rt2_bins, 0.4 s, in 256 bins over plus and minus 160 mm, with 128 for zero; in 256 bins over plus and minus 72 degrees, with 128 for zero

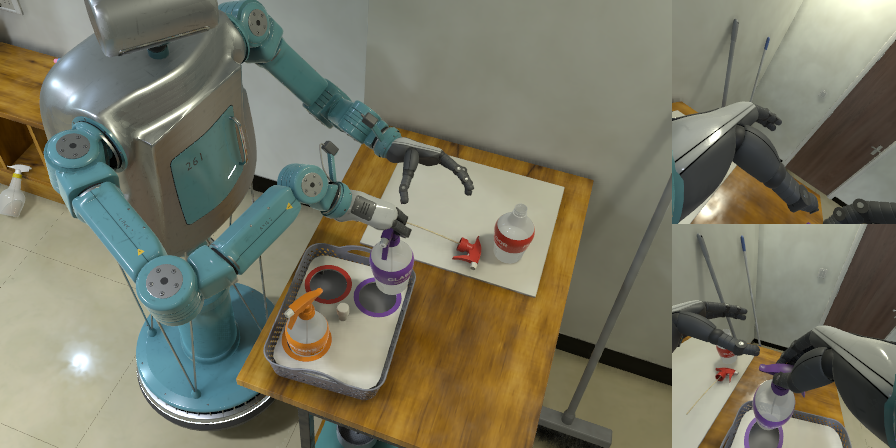R 524 42 1103, 4 51 -86, 100 5 8, 11, tips 14 43 124, 21 67 125, 4 71 125. L 577 139 1121, 68 -68 -26, -71 -71 0, 96, tips 16 18 120, 21 -112 121, 4 -112 122. Base. Camera 895 -760 2151, -33 55 -77, 85 52 0

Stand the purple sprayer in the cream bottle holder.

0 119 128 107 128 129 124 255 128 128 128 128 128 128 128 128 128 128 128 128 128 128 128 0 128 128 128 128 128 128 128 128 128 128 128 128
